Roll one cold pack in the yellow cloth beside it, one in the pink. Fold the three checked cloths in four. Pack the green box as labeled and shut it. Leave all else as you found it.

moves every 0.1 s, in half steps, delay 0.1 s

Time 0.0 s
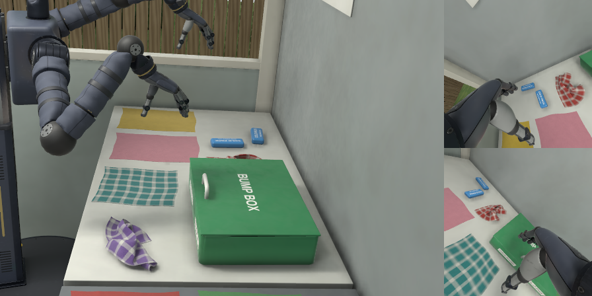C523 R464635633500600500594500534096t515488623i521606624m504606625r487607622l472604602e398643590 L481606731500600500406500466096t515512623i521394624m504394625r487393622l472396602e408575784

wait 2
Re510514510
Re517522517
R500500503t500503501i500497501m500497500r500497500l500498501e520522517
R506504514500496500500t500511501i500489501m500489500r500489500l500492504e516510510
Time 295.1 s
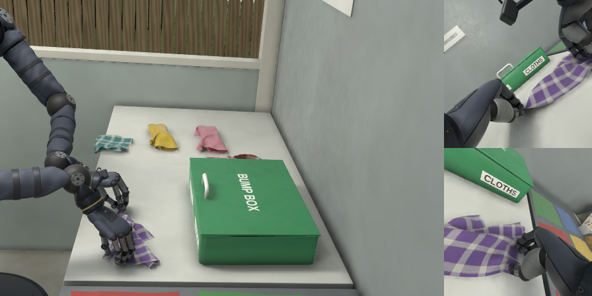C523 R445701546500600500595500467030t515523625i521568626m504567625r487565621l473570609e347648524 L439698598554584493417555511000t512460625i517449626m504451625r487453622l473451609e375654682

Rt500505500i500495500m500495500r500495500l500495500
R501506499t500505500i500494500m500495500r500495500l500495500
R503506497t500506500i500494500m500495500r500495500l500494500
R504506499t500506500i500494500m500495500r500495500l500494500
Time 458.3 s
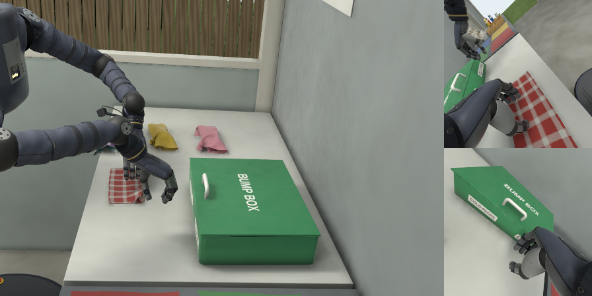C523 R466676580500600500598500517026t515527625i521567626m504567625r488567622l472569609e387621516 L436693648499600501485499599052t515487624i521420626m504420625r487420622l473417609e398633741

hold
hold
hold
L500506500
L500514500
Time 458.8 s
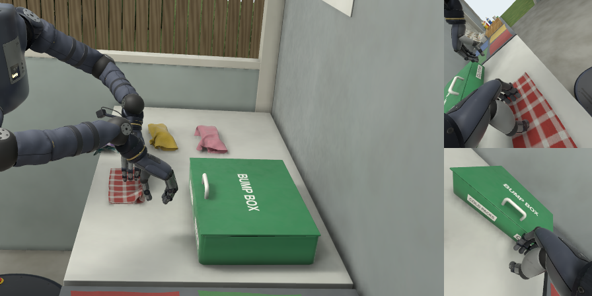C523 R466676579500600500598500517026t515527625i521567626m504567625r488567622l472569609e387620516 L436694647500600500486500599052t515487624i521420626m504420625r487420622l473417609e398634740

L501520501
L501522501
L500522500
L500520500
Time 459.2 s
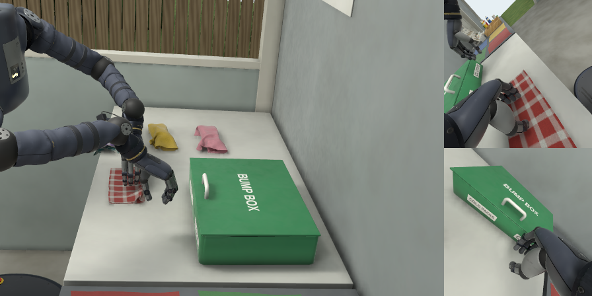C523 R466676579500600500598500517026t515527625i521567626m504567625r488567622l472569609e387620516 L436698647500600500486500599052t515487624i521420626m504420625r487420622l473417609e397635739

L499516501
L499510501
L500508500
L501506499
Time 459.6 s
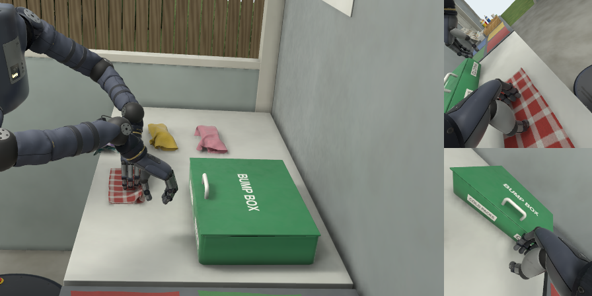C523 R466676579500600500598500517026t515527625i521567626m504567625r488567622l472569609e387620516 L436701647500600500486500599052t515487624i521420626m504420625r487420622l473417609e397637739

L500504500
hold
L501504501501500501500
Lm500499500
Li500500499
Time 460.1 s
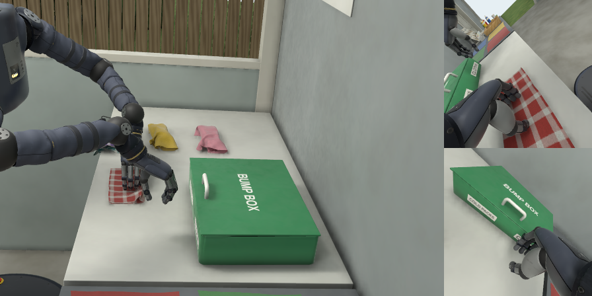C523 R466676579500600500598500517026t515527625i521567626m504567625r488567622l472569609e387620516 L436701647500600500486500599051t515487624i521420626m504420625r487420622l473417609e397637739

hold
Lt500495500i500504500m500504500r500505500l500504500
L500502500i500505500l500505500
Lt500495500m500504500r500505500l500505500
L500502497t500495500i500505500m500504500r500506500l500505500
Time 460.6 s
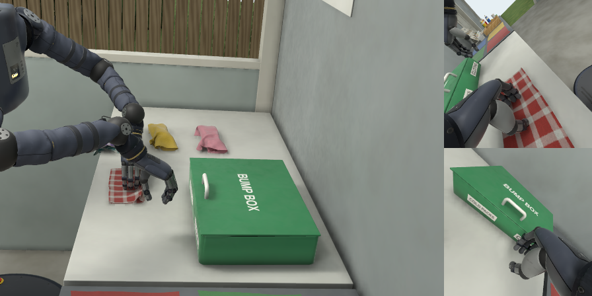C523 R466676579500600500598500517026t515527625i521567626m504567625r488567622l472569609e387620516 L436701647500600500486500599045t515484625i521423625m504423625r487424622l473421609e397637738

Li500504500m500504500r500506500l500505500
L500502497t500496500i500504500m500504500r500506500l500505500
L500502497t500495500i500504500m500504500r500506500l500505500
L500502497t500495500i500504500m500504500r500506500l500505500
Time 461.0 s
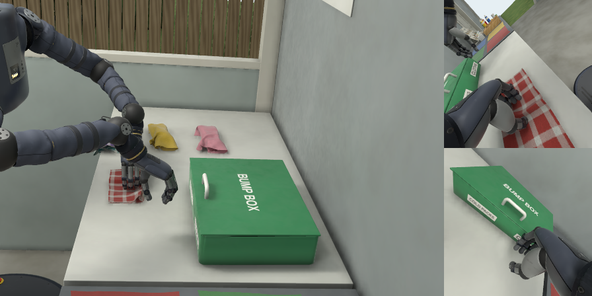C523 R466676579500600500598500517026t515527625i521567626m504567625r488567622l472569609e387620516 L436701646500600501486499599037t515480625i521427625m504428625r487431622l473427609e397637738

L500502497t500495499i500504500m500504500r500506500l500505500
L500504497t500495499i500504500m500504500r500506500l500505500
L501502499t500495500i500504500m500504500r500506500l500505500
L501502499i500504500m500504500r500506500l500505500
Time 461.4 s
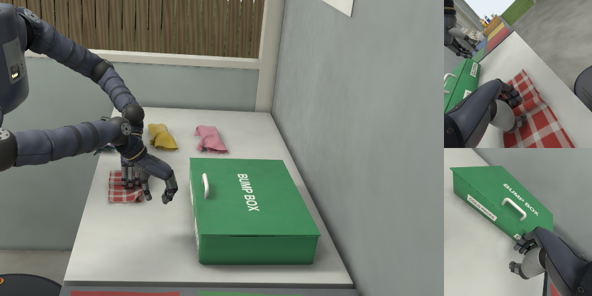C523 R466676579500600500598500517026t515527625i521567626m504567625r488567622l472569609e387620516 L436701645500600500486500599027t515474624i521432625m504432625r487438622l472433609e397638737

L501502499t500497500i500504500m500504500r500506500l500505500
L500502497t500495500i500504500m500504500r500506500l500505500
L500502497t500495500i500504500m500504500r500506499l500505500
L500502497i500504500m500504500r500506499l500505500
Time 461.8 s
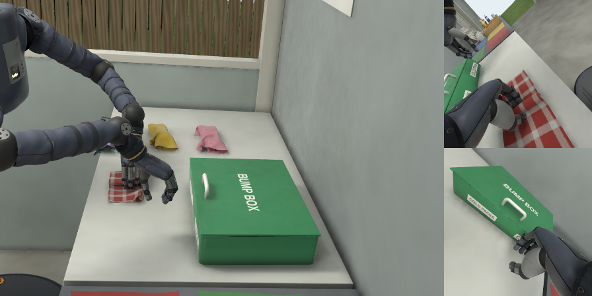C523 R466676579500600500598500517026t515527625i521567626m504567625r488567622l472569609e387620516 L436701645500600501486499599018t515470624i521437625m504437625r487445622l472440609e398638737

Lt500495500i500504500m500504500r500506500l500505500
L500502497t500494500i500504500m500504500r500505500l500505500
Lt500494500i500505500m500504500l500505500
L500504497t500493499i500505500m500504500l500505500
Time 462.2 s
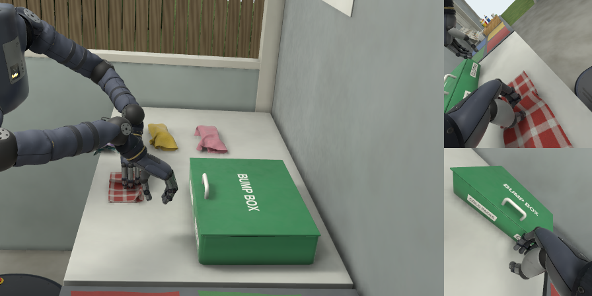C523 R466676579500600500598500517026t515527625i521567626m504567625r488567622l472569609e387620516 L436701644500600501486499599010t515466625i521440625m504442625r487452622l472446609e398638736

L501504496t500492499i500505500m500505500l500505500
Lt501492499i500506500m500505500
L500504497t501497500i500506500m500505500
L500504497t501497499i500507499m500506499
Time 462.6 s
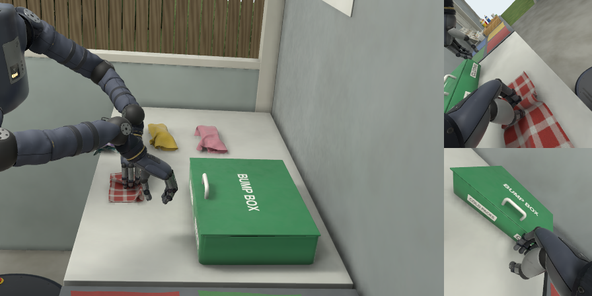C523 R466676579500600500598500517026t515527625i521567626m504567625r488567622l472569609e387620516 L436701643500600501486499599004t514464626i521445626m504445626r487453622l472451609e398638736

L500506497i500508498m500507499
L500506497m500507499
L500506497t501488497i499505498m500502498
Lt502483496i499506498m500502498
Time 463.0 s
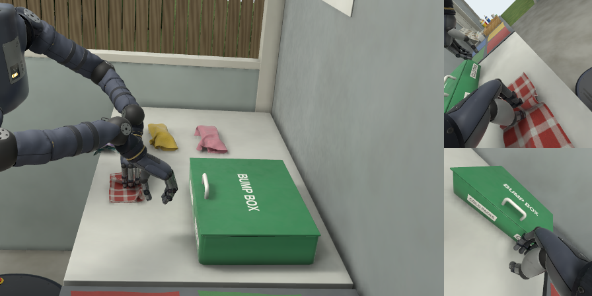C523 R466676579500600500598500517026t515527625i521567626m504567625r488567622l472569609e387620516 L436701642500600500486500599003t514467626i522450626m504450627r487453622l472451609e399638735

L501506499i499506498
Lt502485496
L500504497
L500506497
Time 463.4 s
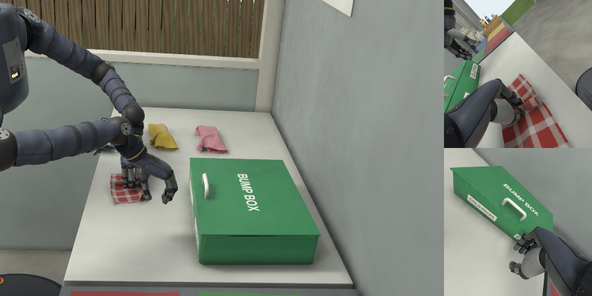C523 R466676579500600500598500517026t515527625i521567626m504567625r488567622l472569609e387620516 L436701642500600501486499599001t514464626i522449626m504448626r487453622l472451609e399638735

L500506497
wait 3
L500502500t502480493i499510496m500505497
L500498500t503474491i498513495m501507497
L500492500t503474490
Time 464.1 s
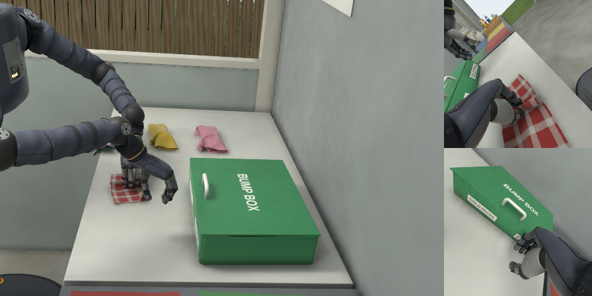C523 R466676579500600500598500517026t515527625i521567626m504567625r488567622l472569609e387620516 L437701642500600501486499599001t514464626i522449626m504448626r487453622l472451609e399638734

L500484500
L500476500t503474490i499514494
L500472500m500507496
L500468500
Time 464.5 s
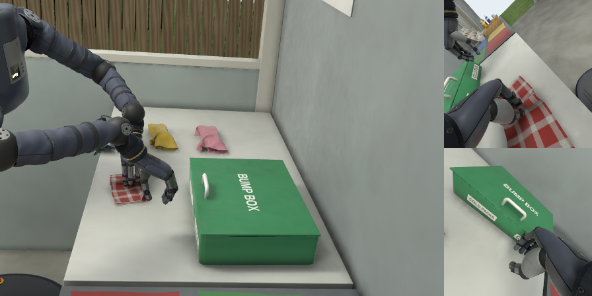C523 R466676579500600500598500517026t515527625i521567626m504567625r488567622l472569609e387620516 L437698641500600501486499599000t514463626i520448626m505448626r487453622l472451609e400637735

L500466500i500515494
L501462501
L503458503e511476508
L504452504
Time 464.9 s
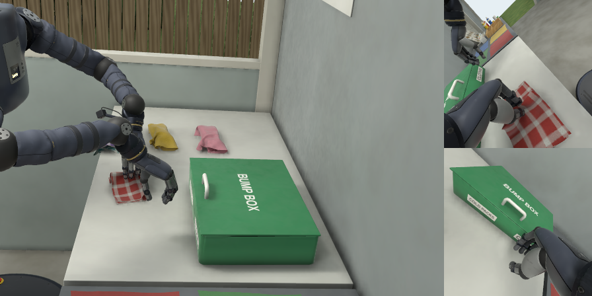C523 R466676579500600500598500517026t515527625i521567626m504567625r488567622l472569609e387620516 L437691642500600501486499599000t514462625i521447626m504448626r487453622l472451609e401635736

L506448506
L510446507
L510448507
L508450508
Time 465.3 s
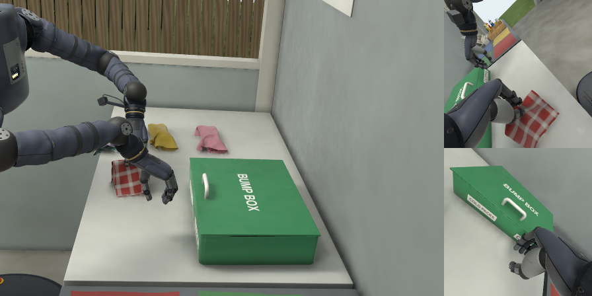C523 R466676579500600500598500517026t515527625i521567626m504567625r488567622l472569609e387621516 L438680643500600501486499599000t514462625i522447626m504448626r487453622l472451609e403629738

L511450508
L511456511
L511460511
L508468508499500501500
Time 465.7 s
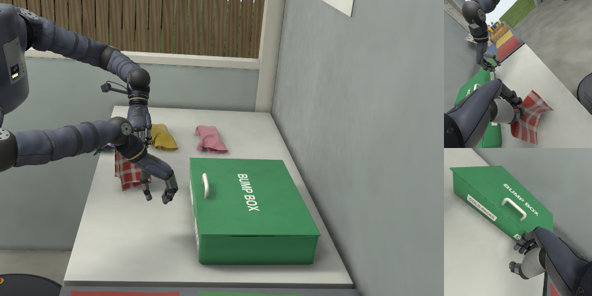C523 R466676579500600500598500517026t515527625i521567626m504567625r488567622l472569609e387621516 L440670645500600501486499599000t514462625i522447626m504448626r487453622l472451609e404625739

L507478507
L504490504
hold
hold
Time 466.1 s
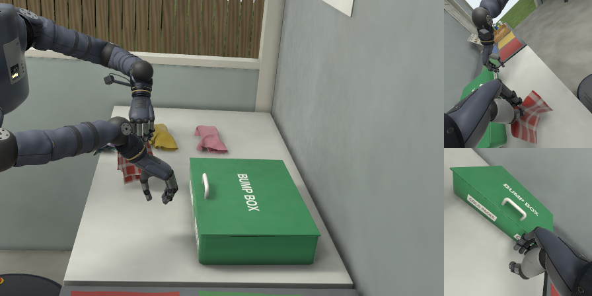C523 R466676579500600500598500517026t515527625i521567626m504567625r488567622l472569609e387621516 L442665646499600500486500599000t514462625i522447626m504448626r487453622l472451609e405622740

hold
hold
hold
hold
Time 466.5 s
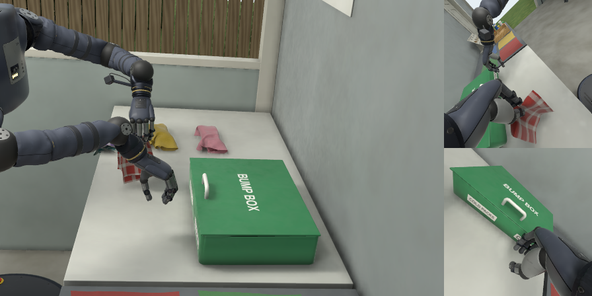C523 R466676579500600500598500517026t515527625i521567626m504567625r488567622l472569609e387621516 L442665646499600500486500599000t514462625i522447626m504448626r487453622l472451609e405622740

hold
hold
hold
hold
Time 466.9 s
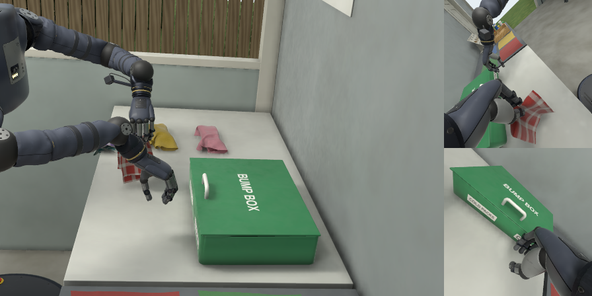C523 R466676579500600500598500517026t515527625i521567626m504567625r488567622l472569609e387621516 L442665646499600500486500599000t514462625i522447626m504448626r487453622l472451609e405623740

hold
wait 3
R500498494 L494498494501496499500
R500496486500502500500 L487498487503490500500
R501494476 L479498479506482503500
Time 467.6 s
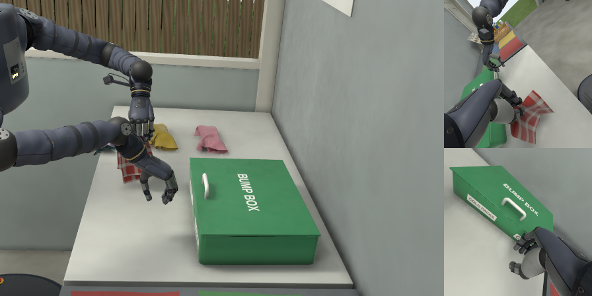C523 R466676579500600500598500517026t515527625i521567626m504567625r488567622l472569609e387620516 L441665645500600501484499599000t514462625i522447626m504448626r487453622l472451609e405623740

R501494470 L473500473507474504500
R503492466 L470502467510472504500
R504490465500502500500 L469502466510470504500
R504490465 L467500465510468504500
